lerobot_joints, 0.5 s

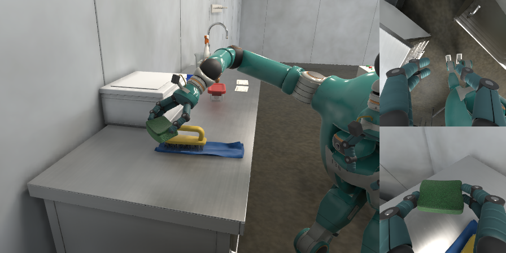R joints 120 93 -83 110 -113 47 -40, 665 -293 149, 81 13 -57, 16 -99 0, 78, tips 0 -52 145, 12 43 147, -12 44 146. L joints 123 73 -59 120 -65 104 -20, 400 158 137, 1 0 -100, -17 -98 0, 50, tips 0 34 145, 12 -33 147, -12 -32 146. Torso joints 371. Camera 982 408 462, -47 -79 -39, -86 51 0
{"right_j1.pos": 120.3, "right_j2.pos": 92.6, "right_j3.pos": -82.9, "right_j4.pos": 109.6, "right_j5.pos": -113.4, "right_j6.pos": 46.7, "right_j7.pos": -39.8, "right_grip.pos": 62, "right_thumb_x.pos": 0.0, "right_thumb_y.pos": -52.2, "right_thumb_z.pos": 145.1, "right_index_x.pos": 11.5, "right_index_y.pos": 43.3, "right_index_z.pos": 146.6, "right_middle_x.pos": -11.5, "right_middle_y.pos": 43.5, "right_middle_z.pos": 146.4, "left_j1.pos": 122.8, "left_j2.pos": 72.5, "left_j3.pos": -58.8, "left_j4.pos": 120.0, "left_j5.pos": -64.5, "left_j6.pos": 103.5, "left_j7.pos": -19.6, "left_grip.pos": 39, "left_thumb_x.pos": 0.0, "left_thumb_y.pos": 34.0, "left_thumb_z.pos": 145.4, "left_index_x.pos": 11.5, "left_index_y.pos": -32.9, "left_index_z.pos": 146.6, "left_middle_x.pos": -11.5, "left_middle_y.pos": -32.4, "left_middle_z.pos": 146.1, "t1.pos": 370.6}

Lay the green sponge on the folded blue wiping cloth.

{"right_j1.pos": 116.8, "right_j2.pos": 113.6, "right_j3.pos": -80.5, "right_j4.pos": 128.9, "right_j5.pos": -91.6, "right_j6.pos": 33.6, "right_j7.pos": -65.1, "right_grip.pos": 51, "right_thumb_x.pos": 0.0, "right_thumb_y.pos": -48.6, "right_thumb_z.pos": 145.4, "right_index_x.pos": 11.5, "right_index_y.pos": 41.7, "right_index_z.pos": 146.6, "right_middle_x.pos": -11.5, "right_middle_y.pos": 39.4, "right_middle_z.pos": 146.2, "left_j1.pos": 122.9, "left_j2.pos": 72.5, "left_j3.pos": -58.8, "left_j4.pos": 120.0, "left_j5.pos": -64.6, "left_j6.pos": 103.5, "left_j7.pos": -19.6, "left_grip.pos": 39, "left_thumb_x.pos": 0.0, "left_thumb_y.pos": 34.1, "left_thumb_z.pos": 145.4, "left_index_x.pos": 11.5, "left_index_y.pos": -33.0, "left_index_z.pos": 146.5, "left_middle_x.pos": -11.5, "left_middle_y.pos": -32.5, "left_middle_z.pos": 146.1, "t1.pos": 370.6}
